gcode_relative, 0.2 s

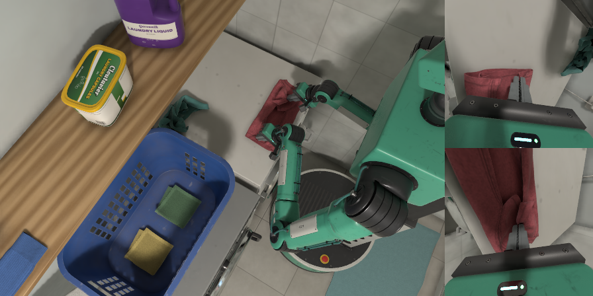R 431 -228 39, 61 -3 -79, 79 -1 61, 2. L 465 2 32, 58 -1 -81, 81 -1 58, 2. Base. Camera 293 577 1403, 19 -31 -93, -87 -49 -2

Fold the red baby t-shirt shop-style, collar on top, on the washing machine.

T1 G91 G1 X-1.3 Y-0.1 Z-0.2 A-0.3 B-1.2 C0.0 S4.9
T2 G91 G1 X-2.2 Y-0.1 Z-0.2 A-0.2 B-0.4 C0.0 S5.3
